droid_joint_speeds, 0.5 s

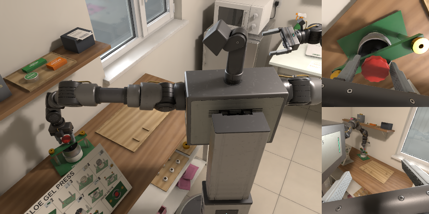R joints 49 66 -7 126 -47 49 -107, 374 -235 556, -4 99 -15, 92 10 38, 110. L joints 27 103 -76 69 -47 26 -105, 161 821 145, 0 0 -100, 10 -99 0, 64. Torso joints 846. Base. Camera -723 218 1156, 74 6 -66, 2 -100 -7

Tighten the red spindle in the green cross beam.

[0.00, 0.00, 0.00, 0.00, 0.00, 0.00, 0.00, 0.00, 0.39, -0.02, -0.19, -0.05, -0.20, -0.08, 2.06, 0.42, 0.000, 0.000, 0.000, 0.000]
